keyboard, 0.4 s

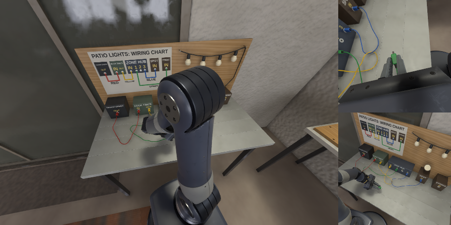R 43 559 399, 60 73 33, 46 2 -89, 14. Camera 660, -1 70 72, 100 1 0

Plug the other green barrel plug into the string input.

> d82 r7 w44 k1 q12 l1 x14
